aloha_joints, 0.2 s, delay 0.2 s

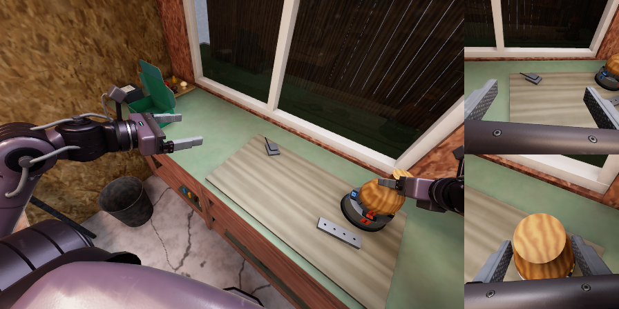R joints 120 78 -124 117 -45 -15 -67, 559 -304 203, 66 13 -74, 19 -98 0, 75. L joints -33 45 62 144 -59 9 -99, 421 271 337, 79 -53 -31, -55 -84 3, 110. Torso joints 761. Base. Camera 127 29 632, 63 25 -74, 37 -93 0
[-0.579, 0.790, 1.080, 2.511, -1.038, 0.155, -1.728, 1.00, 2.092, 1.355, -2.165, 2.050, -0.780, -0.264, -1.172, 0.68, 0.761, 0.000, 0.000, 0.000]

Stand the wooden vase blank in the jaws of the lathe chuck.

[-0.579, 0.789, 1.082, 2.512, -1.038, 0.155, -1.727, 1.00, 2.130, 1.410, -2.137, 2.098, -0.850, -0.255, -1.166, 0.68, 0.761, 0.000, 0.000, 0.000]
